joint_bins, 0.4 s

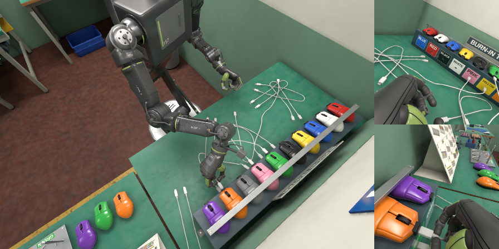R joints 42 16 -24 71 -18 -101 123, 609 -353 95, 47 -14 -87, -29 -96 0, 0, tips 18 37 105, 21 53 107, 6 43 70, -10 40 62, -21 39 56. L joints -18 16 -24 128 -15 -40 95, 401 72 95, 50 -72 -47, -82 -57 0, 10, tips 17 -29 106, 17 -65 108, 6 -43 74, -10 -40 66, -21 -39 59. Torso joints 458. Base. Camera 641 -518 855, -34 34 -87, 77 63 -5

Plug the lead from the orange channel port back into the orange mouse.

139 122 129 107 125 132 133 0 129 134 124 129 123 124 128 128 125 128 128 126 127 129 126 129 128 128 128 128 128 128 26 128 128 128 128 128 128 128 128 128 128 128 128 128 128 128 128 128 128 128
